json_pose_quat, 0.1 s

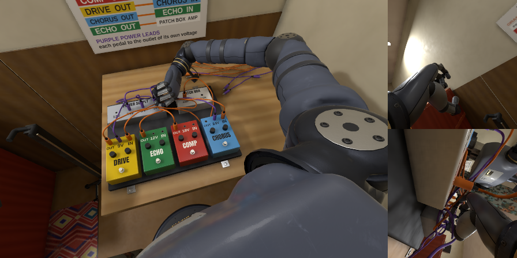R 509 -156 82, 25 90 -35, -96 29 5, 0, tips 19 35 107, 21 55 108, 7 45 63, -10 43 56, -22 42 51. L 520 285 228, 86 0 -50, -50 0 -86, 33, tips 15 -13 110, 15 -80 110, 7 -43 74, -10 -40 66, -21 -39 60. Base. Head -36 58. Camera 105 -41 531, 43 -31 -85, -59 -81 0
{"right": {"position": [0.509, -0.156, 0.082], "rotation": [0.445, -0.479, 0.668, 0.356], "gripper": 0.000, "thumb": [0.019, 0.035, 0.107], "index": [0.021, 0.055, 0.108], "middle": [0.007, 0.045, 0.063], "ring": [-0.010, 0.043, 0.056], "little": [-0.022, 0.042, 0.051]}, "left": {"position": [0.520, 0.285, 0.228], "rotation": [0.353, -0.612, 0.613, -0.353], "gripper": 0.033, "thumb": [0.015, -0.013, 0.110], "index": [0.015, -0.080, 0.110], "middle": [0.007, -0.043, 0.074], "ring": [-0.010, -0.040, 0.066], "little": [-0.021, -0.039, 0.060]}, "base": [0.000, 0.000, 0.000], "head": [-0.630, 1.015]}

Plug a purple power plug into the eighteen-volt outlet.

{"right": {"position": [0.510, -0.156, 0.081], "thumb": [0.019, 0.045, 0.101], "index": [0.021, 0.046, 0.103]}, "left": {"position": [0.521, 0.285, 0.228], "gripper": 0.034, "index": [0.015, -0.081, 0.110]}, "head": [-0.628, 1.014]}
